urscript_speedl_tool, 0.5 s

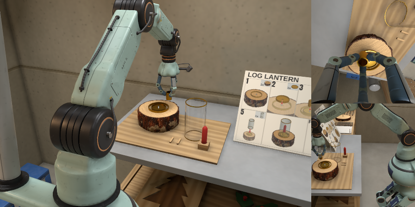R 51 490 1141, 1 100 0, -58 0 -81, 21, tips 0 -19 146, 16 9 146, -16 9 146. Base. Camera 642, -1 43 90, 100 2 0

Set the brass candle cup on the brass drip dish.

speedl(in_tool([-0.053, 0.076, 0.030, 0.00, 0.00, -0.17]), a=5)
rq_move(245)
set_thumb([0.000, 0.000, 0.000])
set_index([0.000, 0.000, 0.000])
set_middle([0.000, 0.000, 0.000])
set_base([0.000, 0.000, 0.000])
